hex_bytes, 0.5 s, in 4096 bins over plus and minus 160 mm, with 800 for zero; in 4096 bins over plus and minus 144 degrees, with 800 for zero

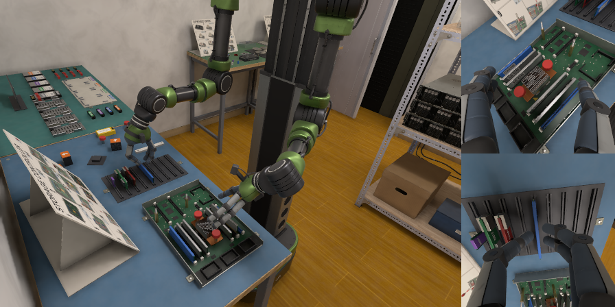R -282 635 847, 4 100 4, 77 -5 64, 14, tips 0 -16 146, 12 15 146, -12 15 146. L 8 601 593, -75 66 -7, 13 25 96, 126, tips 0 75 146, 12 -74 147, -12 -74 146. Base. Camera 702, 4 57 82, 100 -7 0

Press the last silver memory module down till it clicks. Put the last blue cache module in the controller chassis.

800800800800800800E408008008008008008008008008008578D17FD7D97E4925000800800800800800800800800800800800800
